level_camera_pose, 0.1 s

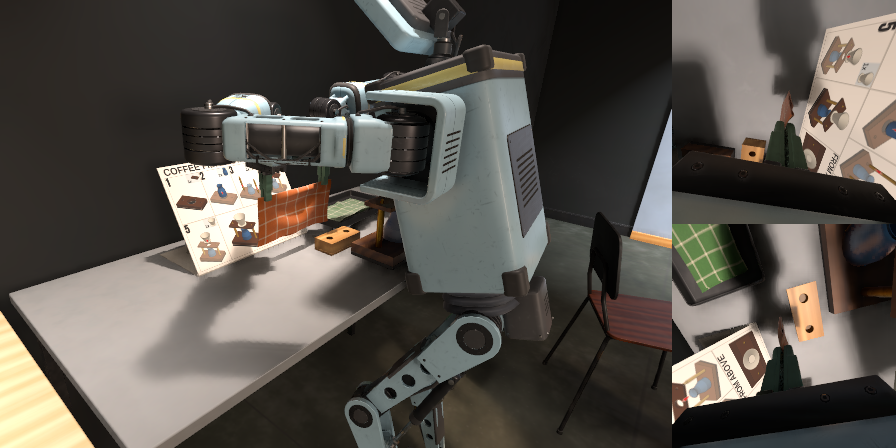R -27 329 1209, 0 100 0, 74 0 -68, 2. L -174 331 1039, 0 100 1, -74 0 67, 2. Base. Camera 531, 1 36 93, 100 -4 0
R493582552500600500574500432002 L457583510500600501426500567002 B500500500

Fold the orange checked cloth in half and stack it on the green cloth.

R493582552500600500574500432003 L456583510500600501426500567003 B496468458
